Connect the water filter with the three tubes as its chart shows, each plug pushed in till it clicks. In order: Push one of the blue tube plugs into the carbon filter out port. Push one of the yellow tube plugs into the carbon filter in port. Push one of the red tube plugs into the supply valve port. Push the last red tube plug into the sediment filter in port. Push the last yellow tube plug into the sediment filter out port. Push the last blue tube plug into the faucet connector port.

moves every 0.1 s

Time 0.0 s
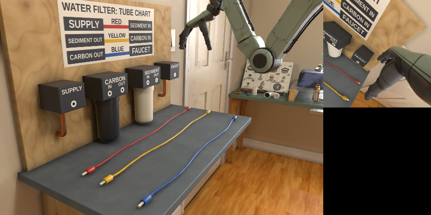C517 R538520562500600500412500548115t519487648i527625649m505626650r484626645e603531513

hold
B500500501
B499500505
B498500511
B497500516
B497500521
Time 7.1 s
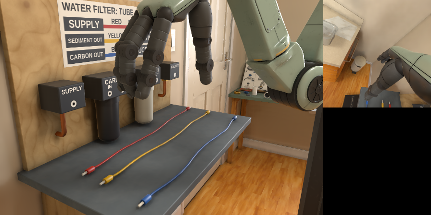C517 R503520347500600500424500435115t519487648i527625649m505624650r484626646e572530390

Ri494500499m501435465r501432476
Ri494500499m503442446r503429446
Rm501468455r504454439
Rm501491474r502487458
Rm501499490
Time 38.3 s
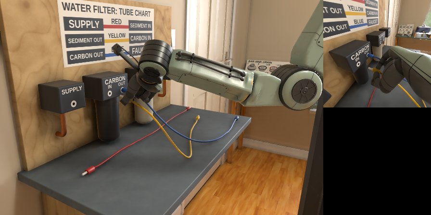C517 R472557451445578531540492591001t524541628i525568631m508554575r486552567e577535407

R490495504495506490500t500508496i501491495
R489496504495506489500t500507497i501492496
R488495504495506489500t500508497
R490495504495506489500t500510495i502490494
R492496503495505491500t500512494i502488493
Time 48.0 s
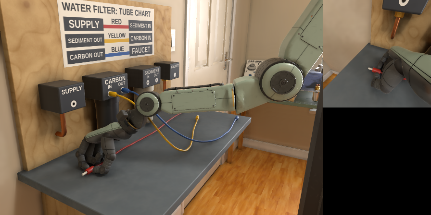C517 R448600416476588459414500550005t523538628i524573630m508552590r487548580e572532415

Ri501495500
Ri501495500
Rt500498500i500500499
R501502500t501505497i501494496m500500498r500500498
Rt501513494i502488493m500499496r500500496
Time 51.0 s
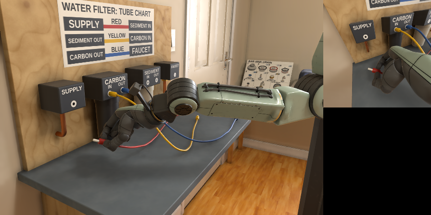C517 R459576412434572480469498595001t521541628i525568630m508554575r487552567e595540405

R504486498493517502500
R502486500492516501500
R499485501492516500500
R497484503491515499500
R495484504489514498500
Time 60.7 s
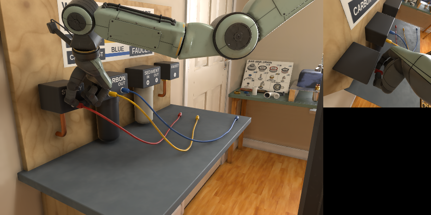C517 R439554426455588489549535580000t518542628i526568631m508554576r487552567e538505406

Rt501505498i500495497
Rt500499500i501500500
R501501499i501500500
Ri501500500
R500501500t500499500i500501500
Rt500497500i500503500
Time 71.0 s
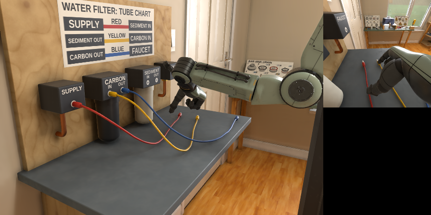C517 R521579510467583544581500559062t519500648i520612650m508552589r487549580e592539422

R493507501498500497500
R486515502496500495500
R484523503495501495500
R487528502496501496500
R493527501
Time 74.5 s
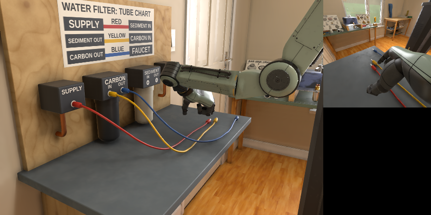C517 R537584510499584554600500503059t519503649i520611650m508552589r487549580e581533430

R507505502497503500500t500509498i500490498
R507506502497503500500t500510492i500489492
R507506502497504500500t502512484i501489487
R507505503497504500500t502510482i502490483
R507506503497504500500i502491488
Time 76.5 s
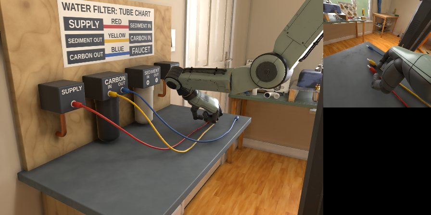C517 R547595515507591541599500485011t522535629i524577630m508553589r487548580e578530439

R500506502
R500505501
R500505501
R499504501
R498503503
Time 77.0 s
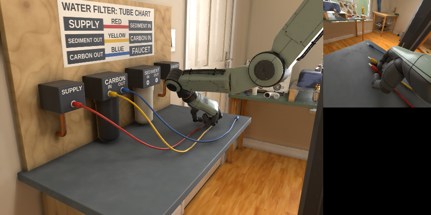C517 R546598515506591540599500485011t522535629i523577630m508553589r487548580e577529440

R497502505501500499500
R495501507
R493500508502500500500
R494501508502501500500
R494501506502501500500
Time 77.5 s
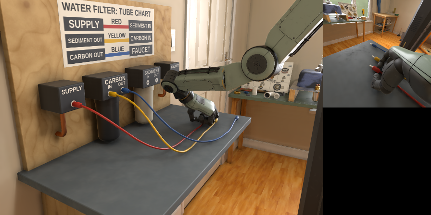C517 R544599520507590543599500484011t522535629i523578630m508553589r487548580e573525444

R494501506502501500500
R495500505502500500500
R496500504502500500500
R497501503
R498502502
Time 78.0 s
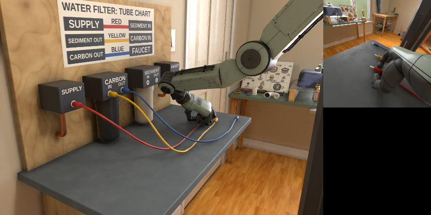C517 R541599522508589546599500483011t522535629i523578630m508553589r487548580e569522447

R499503501501501500500
R500503500
R501502500500500500500
R501502500
hold
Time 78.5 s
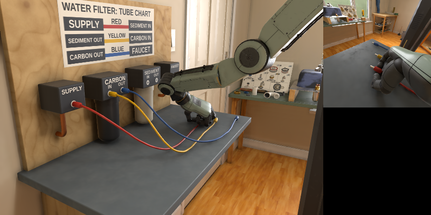C517 R541600522508588546598500483011t523535628i523578630m508553589r487548580e568521447

hold
R501501498
R501501497
Rt499499501
hold
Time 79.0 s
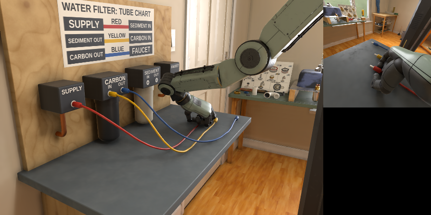C517 R541600522508588546598500482011t523535628i523578630m508553589r487548580e568521447

R500501499
hold
Rt499501500i500499500
Rt499504500i500496500
hold
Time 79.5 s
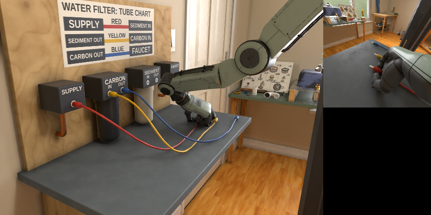C517 R541600522508588546598500482008t523537628i524576630m508553589r487548580e568521447

Ri500496500
Rt499502500i500496500
Ri500496500
Rt499502500i500495500
Rt500501499i501497499
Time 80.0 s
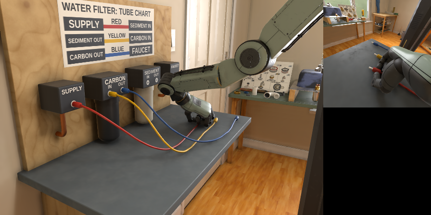C517 R541600522508588546598500482003t523539629i524571631m508553589r487548580e568521447

Rt501508496i502491495m500500497r500500497
Rt502515492i503486491m500500496r500500496
hold
Rt501513495i502489495m500500496r500500496
Rt500508498i501493498m500500496
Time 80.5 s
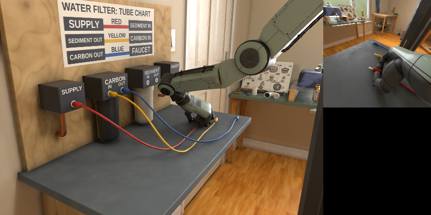C517 R541600521508588546598500482001t523541627i525569629m508553584r487548575e568521447

Rr500500497
Rt501508497i501492496m500500496r500501497
Rt502511495i502489494r500501497
R500496500t502513494i503487493m500500496r500501497
R500490500t502515493i503486492m500500497r500501497
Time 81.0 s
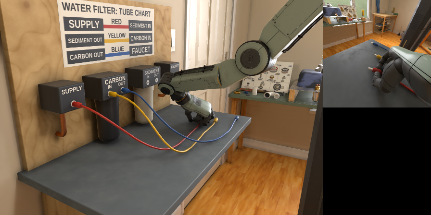C517 R541599522508588546598500482001t522541628i525569630m508553578r487550570e569521447

R499483498501499500500t502511495i502489494m500500497r500501497
R497479496502497500500t502507497i500493496m500501497
R491476493504495499500t502508497i500492496m500501498r500501498
R486475489506493498500t502510496i501490495r500502499
R481474486508490498500t502513495i502488494
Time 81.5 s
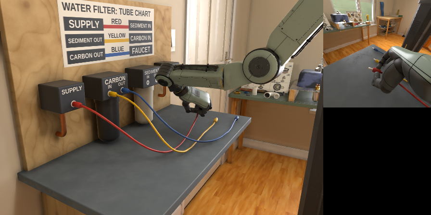C517 R537587518505585552600500492002t522541628i524569630m508554575r487552567e572526440

R478473484509488498500t503514493i503487492m500500501
R476470481511486498500t503516492i503485491
R474468480511485498500t503518491i503483490
R473469480511484498500
R472471480510484498500t504519491i500483490
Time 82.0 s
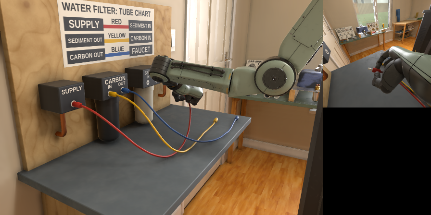C517 R522570508491574567598495519001t522542628i528568630m508554576r487552567e576532427

R473473481508483497500
R474476483506482497500
R476480485504481496500
R477484487502481496500
R479489488500482496500
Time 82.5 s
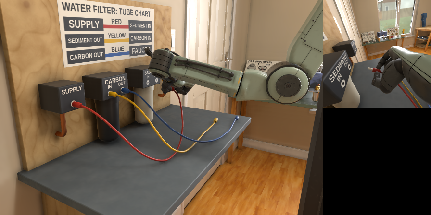C517 R508558500473571565586487550001t522542628i525568630m508554576r487552567e580535420

R482493490499483495500
R485495493498485495500
R489498495497488496500t504515493i503486493m500500499
R492499497497491497500t503512494i502489494
R494499498498493498500t503508497i501492497
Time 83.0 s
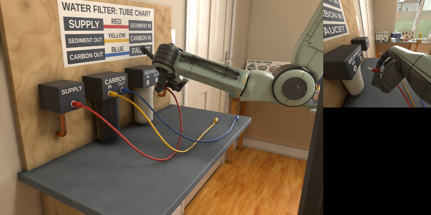C517 R501557497465576555571483569001t523541628i526569630m508554575r487552567e583536418

R497499498499496499500i499492496
R499500499
hold
hold
hold
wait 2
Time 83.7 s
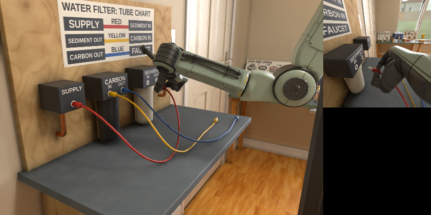C517 R500557496464576554569483570002t524541629i524569631m508554575r487552567e583536418

R498499502498498498500
R496497504496496495500
R494496506495495493500
R493497507494494492500
R493497507494494492500
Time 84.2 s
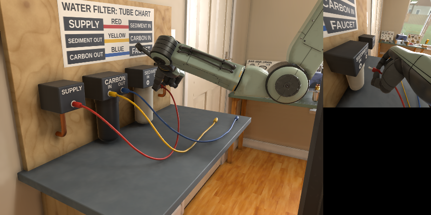C517 R498556499469584544561482577002t524541629i524569631m508554575r487552567e580535420

R494496507494494492500
R494496506494494493500
R494496505495494494500
R496497504496495495500
R496498504497497496500
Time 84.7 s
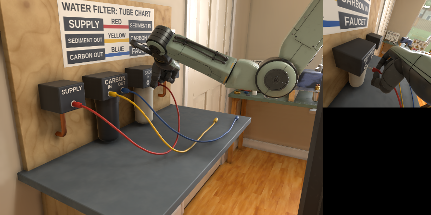C517 R495554501475591533550483585002t524541629i524569631m508554575r487552567e575532424

R495499503
R495499503500499499500
R495499503
R495499503
R496500503
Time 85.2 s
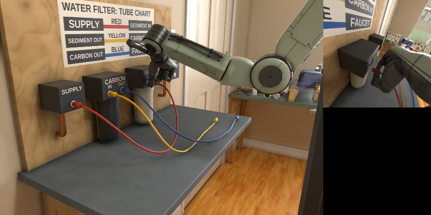C517 R492554503477592532549483586002t524541629i524569631m508554575r487552567e572530426

R497500502
R498500501
Rt501510495i502491495m500500501
R499500501t501512494i502489494
Rt502514493i503487493
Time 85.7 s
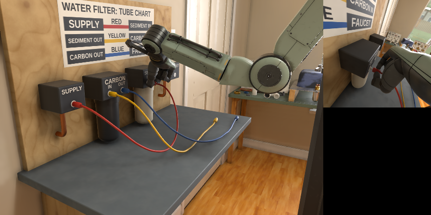C517 R492554503477592532549483585001t523541628i524569631m508554576r487552567e571530426

Rt502516493i503486492
Rt503517492i503484491
Rt503518491i502482489
hold
Rt503519490i503481488
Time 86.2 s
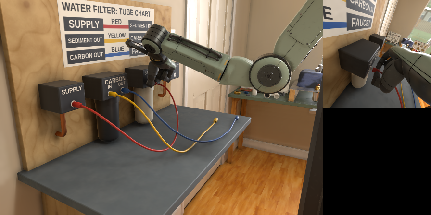C517 R492554503477592532549483585000t523542628i525569631m508554576r487552567e571530426

hold
R498499501
R496499502
R494500504
R492500504
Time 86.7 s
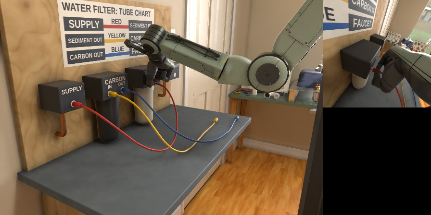C517 R490554504477592532549483585000t522542628i524569630m508554576r487552567e570529427

R492500504
R490500505
R490500505
R489500505
R490500505t504519491i504481489
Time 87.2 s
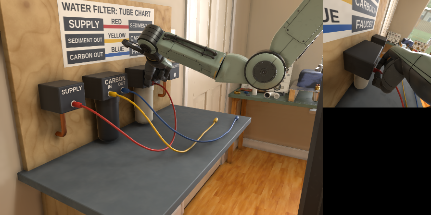C517 R488554505477592532549483585000t521542628i524569631m508554576r487552567e568528428

R492500505
hold
R492501505
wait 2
R496501503
R498501502
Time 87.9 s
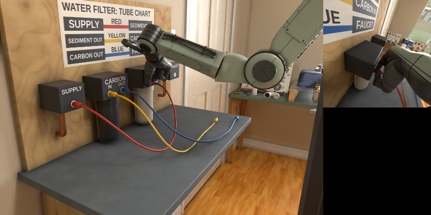C517 R488554505476592532549483585000t519542628i524569631m508554576r487552567e568527428

R500501501
R502501500
R503501499
R503501499
hold
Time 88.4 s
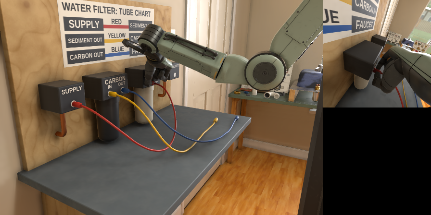C517 R489554505476592532549483585000t521542628i524569631m508554576r487552567e569528427

hold
R502501500t502510496i502490495
R501501501t499500500i500499500
Rt500499500i500501500
hold
Rt501500500i500501500
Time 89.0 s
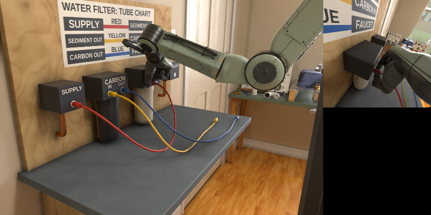C517 R489554505477592532549483585003t521540629i524570631m508554576r487552567e568528427

R501499500t500499500i500501500
R505491498t500496500i499506499m500500501r500500501
R511484496500501501500t501493500i499509499m500499506r500498505
R520482496501503503500t501493500i499507500m500498509r500496508
R527484497503505505500t501497500m500498509r500497508
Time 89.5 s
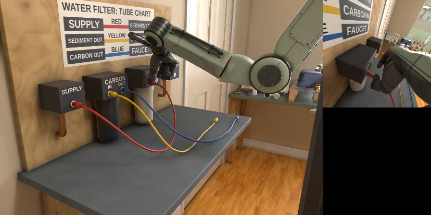C517 R495548504475591534552483584014t522532629i523578631m508552583r487549573e571530426

R535489500505507508500t501502500i500499500m500500507r500499507
R542494503507509510500i500499500m500500505r500500505
R548496504508510512500
R550496505508511513500
R550499505507513512500
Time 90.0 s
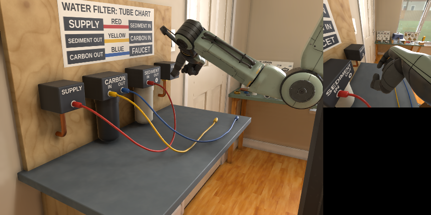C517 R519544506464579550569486571011t522535629i523578631m508552589r487549579e591539420

R547503504505514510500
R543511503503516508500
R539518503501517507500
R533525504499518505500
R529529503496519503500
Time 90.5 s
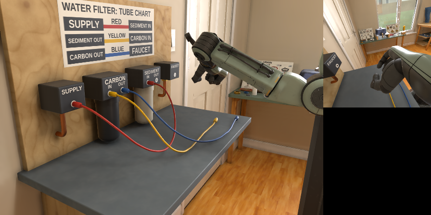C517 R541552508471572563589496546010t522535629i523578631m508552589r487549579e603542415

R524532502494519501500
R520534502493518500500
R517535502492517500500
R515535502491517500500
R512535501491517499500
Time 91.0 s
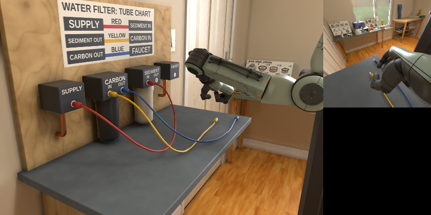C517 R552572509491581559599501514010t522535629i523578631m508552589r487549579e599541420

R510534501491516499500
R509531501491514499500
R508527502492512499500
R506521501494509499500
R505515501495506500500
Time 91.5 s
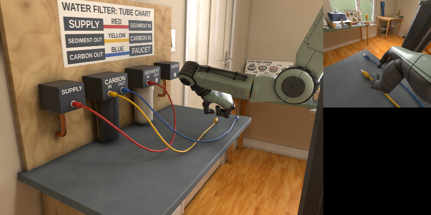C517 R557587509504588548600500491010t522535629i523578631m508552589r487549579e592538427

R502508500497503500500
hold
R500500499
hold
hold
hold
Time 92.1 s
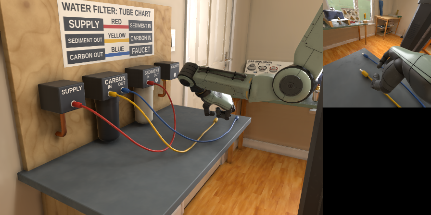C517 R558588509505588546599500490010t522535629i523578631m508552589r487549579e591537429

R500505508
R500511515
R500513518500501500500
R499512517
R500512514
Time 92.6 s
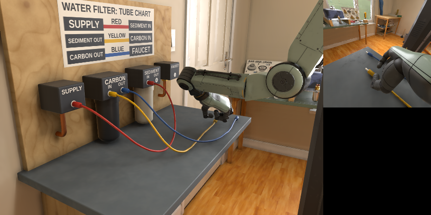C517 R558594516506588546599499489010t522535629i523578631m508552589r487549579e588535433

R501512510
R501512507
R501510505
R501508503500500501500
R501506501
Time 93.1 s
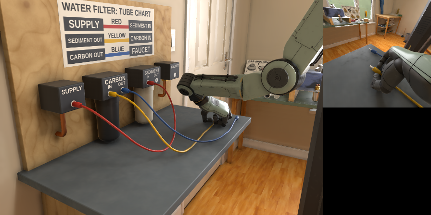C517 R558600520505588546599500489010t522535629i523578631m508552589r487549579e586533437

R500503500
hold
hold
Rt499501500i500496500
Rt500503500i501495500
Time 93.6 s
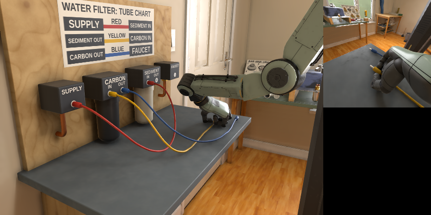C517 R558600520505588547599500489009t523536628i524576631m508552589r487549579e586533437

hold
Rt500503500i501495500
Rt499503500i500495500
Rt499498500i499500500
Rt500505498i501495497m500500499r500500499
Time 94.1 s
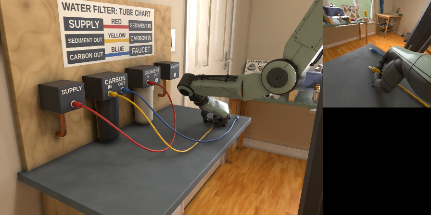C517 R558600520505588546599500489004t523538628i524571630m508552589r487549579e586533437

Rt501512494i502489493m500500496r500500496
R500499499t502518492i504484491
R500493499m500500496r500500496
R499486499500499500500t502513495i500487493m500500496r500500497
R497481499501498500500t503509497i492493497m500500496r500500497
